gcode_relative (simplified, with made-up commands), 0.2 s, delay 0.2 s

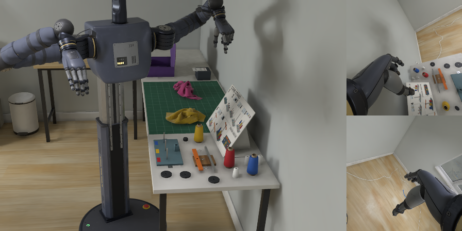R 439 -321 1359, 0 0 -100, 100 0 0, 96, tips 15 -12 123, 21 106 124, 4 106 125, -13 107 122, -28 104 102. L 293 417 1384, -3 0 -100, -100 6 3, 55, tips 15 1 125, 15 -94 126, 6 -44 74, -10 -40 66, -22 -39 60. Base. Camera 1827 -712 1903, -79 45 -42, 49 87 2

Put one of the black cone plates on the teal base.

T2 G91 G1 X6.9 Y-13.0 Z-43.9 A-0.3 B2.8 C-4.9 S15.1
T2 M100 (thumb) 2.2 -21.9 4.5
T2 M100 (index) 2.1 19.4 1.8
T2 M100 (middle) 0.0 -0.1 -2.6
T2 M100 (ring) -0.1 -1.1 -2.2
T2 M100 (little) 0.8 0.0 -1.9
